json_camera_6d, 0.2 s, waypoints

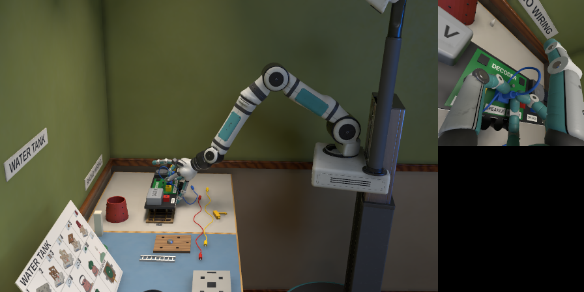R -225 143 2002, -81 42 41, 34 -24 91, 16, tips 0 -16 131, 89 -29 145, 11 10 130, -3 16 132, -105 -34 135. Base. Camera 902, 3 -94 -33
{"arm": {"position": [-0.225, 0.143, 2.002], "rotation": [-0.477, -0.877, -0.053, 0.337, -0.238, 0.911], "gripper": 0.016, "thumb": [0.000, -0.016, 0.131], "index": [0.089, -0.029, 0.145], "middle": [0.011, 0.010, 0.130], "ring": [-0.003, 0.016, 0.132], "little": [-0.105, -0.034, 0.135]}, "base": [0.000, 0.000, 0.000]}

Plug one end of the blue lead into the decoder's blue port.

{"arm": {"position": [-0.225, 0.143, 2.002], "rotation": [-0.476, -0.878, -0.054, 0.338, -0.239, 0.910], "gripper": 0.014, "thumb": [0.000, -0.015, 0.131], "index": [0.089, -0.029, 0.145], "middle": [0.010, 0.008, 0.129], "ring": [-0.002, 0.016, 0.132], "little": [-0.099, -0.031, 0.139]}, "base": [0.000, 0.000, 0.000]}
